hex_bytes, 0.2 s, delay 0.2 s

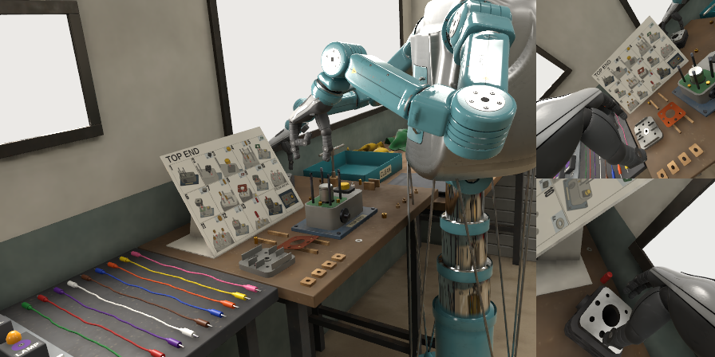R -5 396 1602, -4 100 0, -99 -4 12, 73, tips 15 3 125, 21 91 126, 4 91 126. L 70 225 994, 0 100 0, 79 0 -62, 40, tips 15 -9 125, 15 -84 125, 6 -43 74. Base. Camera 498, -3 26 96, 99 10 0

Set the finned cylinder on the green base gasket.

8017FD80B80C8057FF0007FF79A7CA8018727BF7FF8607C9800800800800800800958800800800800800800800800800800800800
